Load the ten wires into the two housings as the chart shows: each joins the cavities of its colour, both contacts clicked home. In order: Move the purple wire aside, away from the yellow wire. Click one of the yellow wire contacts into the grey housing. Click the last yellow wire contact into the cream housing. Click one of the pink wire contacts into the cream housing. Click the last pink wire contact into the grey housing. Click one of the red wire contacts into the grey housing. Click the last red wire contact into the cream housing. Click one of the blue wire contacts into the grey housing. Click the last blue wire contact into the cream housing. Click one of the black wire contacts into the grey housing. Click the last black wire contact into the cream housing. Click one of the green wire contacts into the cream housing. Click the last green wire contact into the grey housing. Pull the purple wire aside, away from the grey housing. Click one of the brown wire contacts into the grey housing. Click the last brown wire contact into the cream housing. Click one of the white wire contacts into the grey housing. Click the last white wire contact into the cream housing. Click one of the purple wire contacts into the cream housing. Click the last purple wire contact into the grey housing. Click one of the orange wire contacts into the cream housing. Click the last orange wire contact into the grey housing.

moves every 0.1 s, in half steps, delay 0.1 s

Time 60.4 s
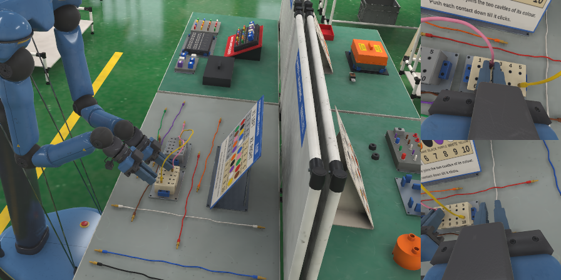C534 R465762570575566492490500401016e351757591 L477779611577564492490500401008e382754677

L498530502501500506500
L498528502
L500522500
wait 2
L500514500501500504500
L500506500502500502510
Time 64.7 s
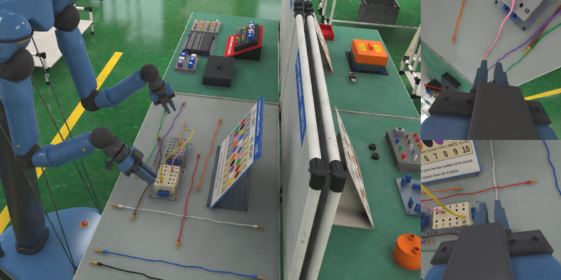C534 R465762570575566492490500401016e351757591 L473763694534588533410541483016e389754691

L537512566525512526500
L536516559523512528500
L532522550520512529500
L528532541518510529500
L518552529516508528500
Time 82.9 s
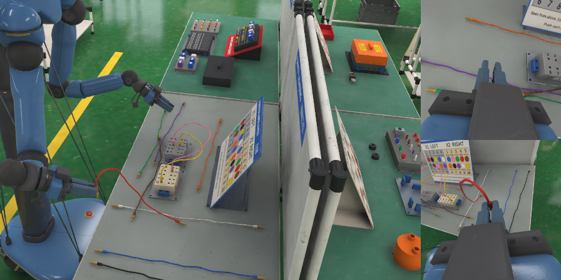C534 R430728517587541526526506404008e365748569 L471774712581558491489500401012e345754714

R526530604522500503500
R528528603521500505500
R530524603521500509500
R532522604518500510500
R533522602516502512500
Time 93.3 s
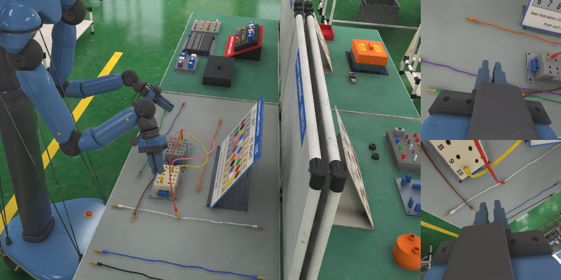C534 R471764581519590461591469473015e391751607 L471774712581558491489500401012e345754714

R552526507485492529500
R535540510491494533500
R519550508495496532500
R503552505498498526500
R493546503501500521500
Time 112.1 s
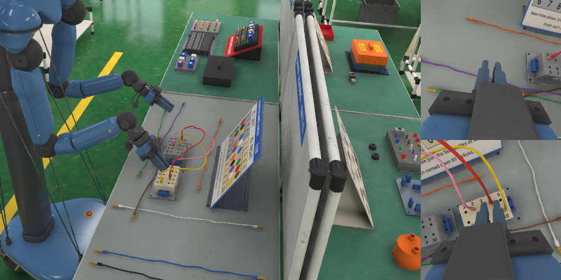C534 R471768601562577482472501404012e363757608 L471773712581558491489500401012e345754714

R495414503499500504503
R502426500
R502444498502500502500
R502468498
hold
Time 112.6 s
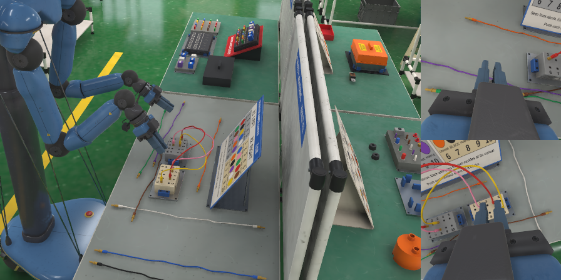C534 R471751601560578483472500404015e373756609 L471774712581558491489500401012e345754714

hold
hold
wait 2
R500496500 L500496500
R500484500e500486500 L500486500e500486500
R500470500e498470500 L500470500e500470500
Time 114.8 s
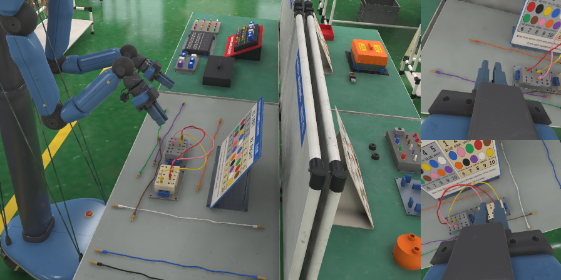C534 R470722601560578483472500404015e373726609 L471744712581558491489500401012e345725714

hold
hold
B502500500
B508500500
L500500500 B516500500
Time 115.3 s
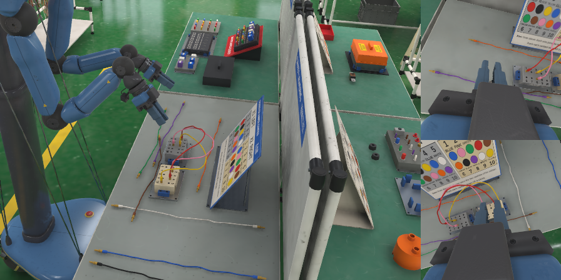C534 R471721601560578482472500404015e375726609 L472743712581557491489500401012e346725714

B524499500
B530499500
B533499500
B531499500
B527498500
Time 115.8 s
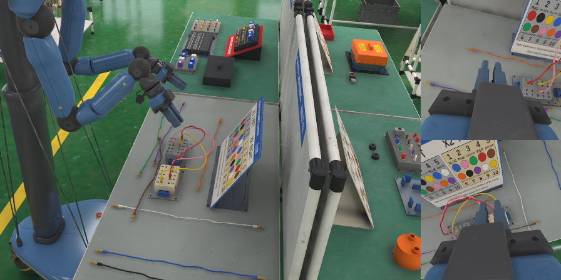C534 R488722599560578483472500404015e390726606 L489744710581558491489500401012e361725712

B520499500
B511500500
hold
hold
hold
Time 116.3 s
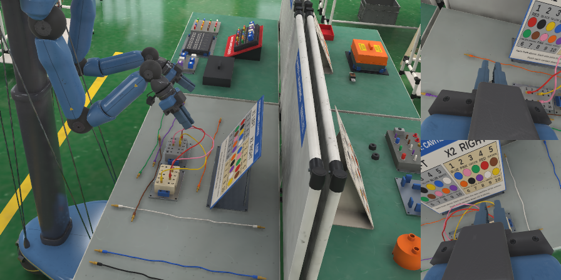C534 R493721598560578483472500404015e396726606 L493744709581558491489500401012e367725711

hold
hold
hold
hold
hold
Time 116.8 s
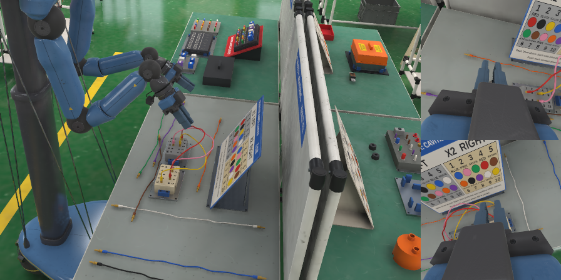C534 R493722598560578483472500404015e396726606 L494744709581558491489500401012e367725711

hold
R482510480502498509500
R465522453504498519500
R451530434505498526500
R443536424506496530500
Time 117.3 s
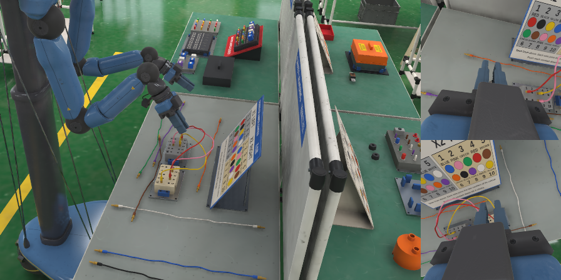C534 R486726589550585485473499404015e395726603 L493744709581558491489500401012e367725711

R438542419504496528500
R438542419501498523500
R437544422498498520500
R439546423496498520500
R440548421498498520500
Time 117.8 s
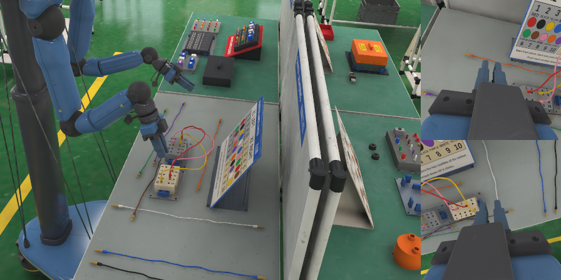C534 R470738567531594487477494403015e390727600 L493744709581558491489500401012e367725711

R440548421498498520500
R440548421497498522500
R440548421497498522500
R442550421499498522500
R442552421501498525500
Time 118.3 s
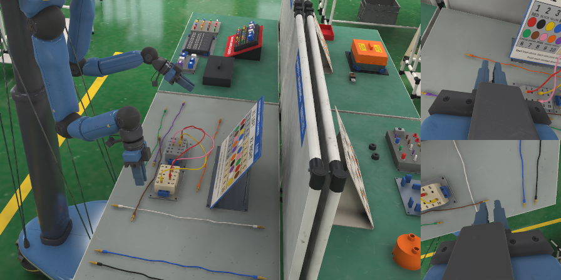C534 R453751545512598487481490402015e389727597 L493744709581558491489500401012e367725711

R444552422502498529500
R446552422503498531500
R445552424505500534500
R448552431509500535500
R454552441513500536500
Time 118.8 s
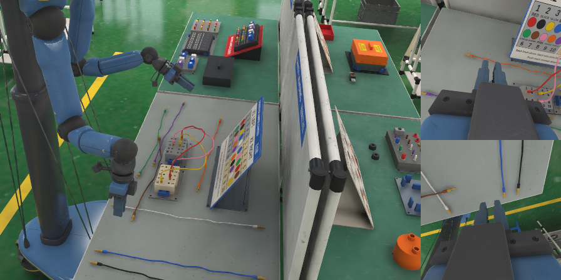C534 R438766525483598494485491401015e395724587 L493744709581558491489500401012e367725711

R462550451513500534500
R470554460513500534500
R478558470513500532500
R489558485509500523500
R498552498505500513500
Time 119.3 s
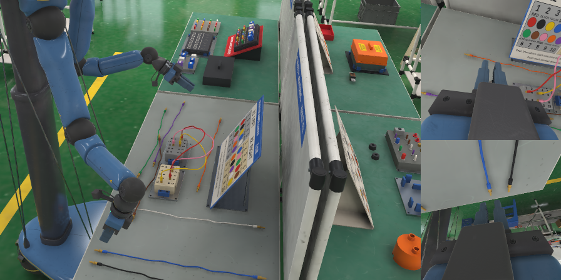C534 R431782515456589506486500401015e406717572 L493744709581558491489500401012e367725711

R502532502
hold
hold
hold
R491520502500502500500
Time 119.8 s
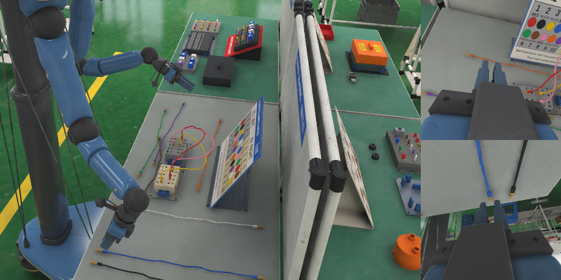C534 R431786516454588507486500401015e407716571 L493744709581558491489500401012e367725711

R485540503500504500500
R487538503
R496528501
R500518500
R500510500
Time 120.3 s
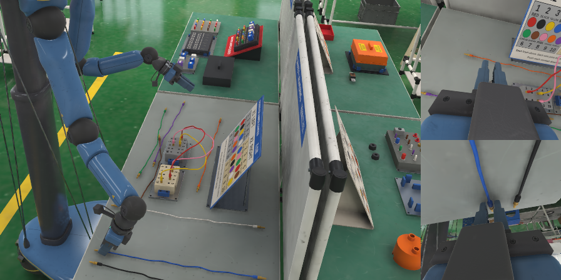C534 R428795516454588508485500401015e408715569 L493744709581558491489500401012e367725711

R500506500
hold
hold
R500504500500500500485
hold
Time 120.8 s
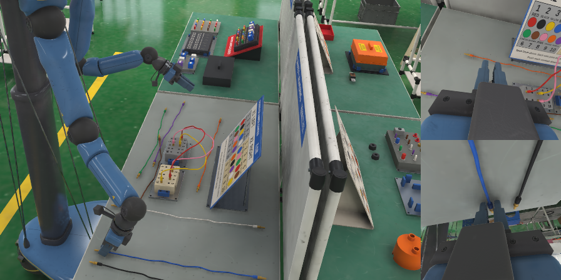C534 R428795516454588507485500401015e408715569 L493744709581558491489500401012e367725711

hold
hold
hold
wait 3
R500482500493500492500
R500456500485500486500
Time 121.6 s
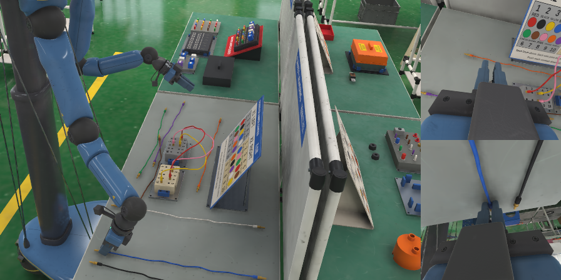C534 R429795516454589507485500401008e406717571 L493744709581558491489500401012e367725711

R489432504478498487500
R478418507475496490500
R469406510475496492500
R464400513475496494500
R462400514472496496500
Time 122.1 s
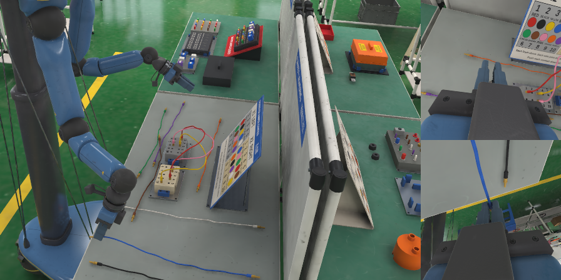C534 R424774517465593486486480403008e392725588 L493744709581558491489500401012e367725711

R464400516472496496500
R466398523470494495500
R469398530470494495500
R481404541469496493500
R495410552469494491500
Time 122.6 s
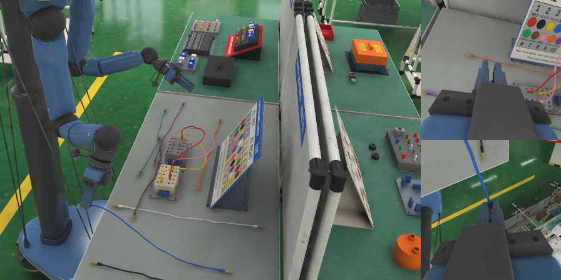C534 R415746524472587459489455411008e381728602 L493744709581558491489500401012e367725711

R516428567474492486500
R539452581480492479500
R557476586489490475500
R566494589498488473500
R568510589506490473500
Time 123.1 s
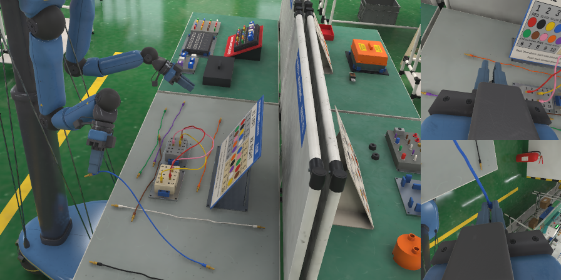C534 R424732544491581442486441420008e369727610 L493744709581558491489500401012e367725711

R570518591512490474500
R570524591515490477500
R567526593518492482500
R563528596520492484500
R558526599522492484500
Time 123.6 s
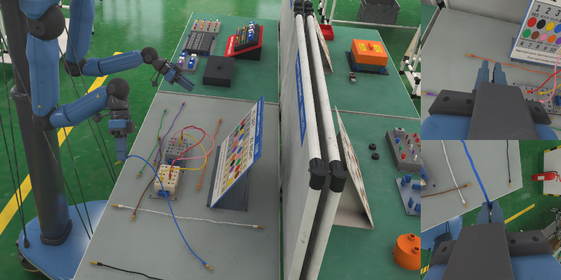C534 R443738569513587452482454413008e367727606 L493744709581558491489500401012e367725711

R551526604522490484500
R546524607522488484500
R537522609522488482500
R533520610522490482500
R528522613522490482500
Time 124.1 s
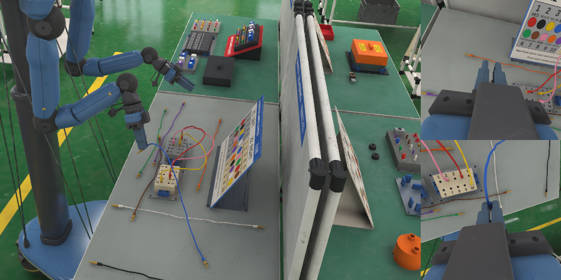C534 R455745597530591471485474405008e367727603 L493744709581558491489500401012e367725711

R526522612522490482500
R522524612521490480500
R520528611519488478500
R521530609516488473500
R522534605515488471500
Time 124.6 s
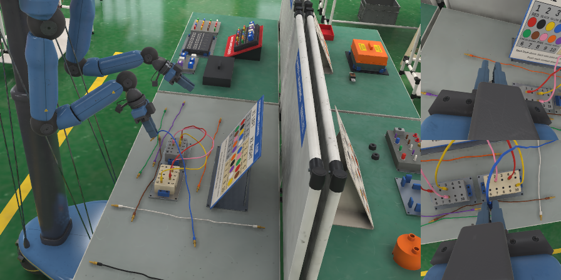C534 R461751627548587490491493401008e366727598 L493744709581558491489500401012e367725711

R523538591511490468500
R527538574508490465500
R535540553504490462500
R544542534502490462500
R549546519500490463500
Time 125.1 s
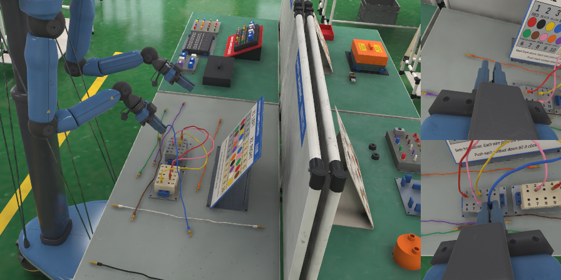C534 R469762647573568501499502400008e366726594 L493744709581558491489500401012e367725711

R552552507500490465500
R545548502498492471500
R532538503498494481500
R518522502498498489500
R506508501
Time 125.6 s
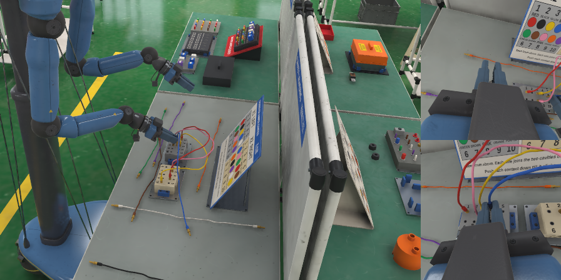C534 R481774649588548505506500400008e369727597 L493744709581558491489500401012e367725711

hold
R500500500
hold
hold
hold
hold
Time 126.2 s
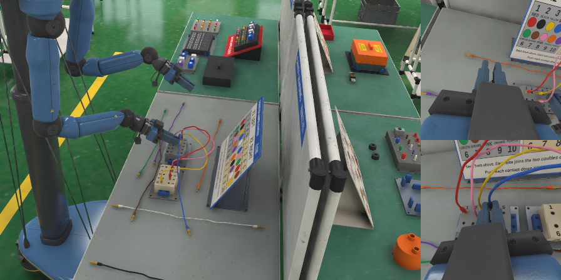C534 R481775649588547505506500400008e369727598 L493744709581558491489500401012e367725711

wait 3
R502502498
R505506497
R502506498
R500506500
R500512502500498500500
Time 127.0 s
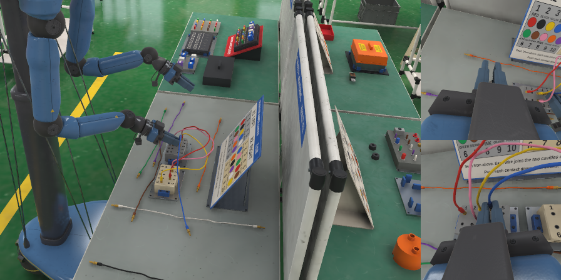C534 R482776649588547505506500400008e370727598 L493744709581558491489500401012e367725711

R498518500
R498514500
hold
hold
hold
